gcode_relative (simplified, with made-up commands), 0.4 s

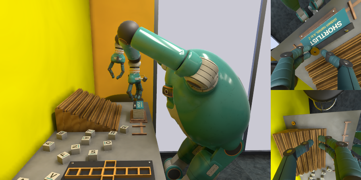R 436 -264 203, 17 -1 -99, -98 5 -17, 11, tips 0 -15 145, 12 13 146, -12 14 146. L 323 -116 101, 0 1 -100, 67 75 1, 27, tips 0 23 145, 12 -21 146, -12 -22 146. Base. Camera 378 946 414, -5 -97 -24, -100 6 -1

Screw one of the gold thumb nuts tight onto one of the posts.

T2 G91 G1 X0.1 Y-0.2 Z-1.5 A0.0 B-0.1 C-2.0 S15.3
T2 M100 (thumb) 0.0 -3.0 0.0
T2 M100 (index) 0.0 2.5 0.0
T2 M100 (middle) 0.0 4.2 0.0
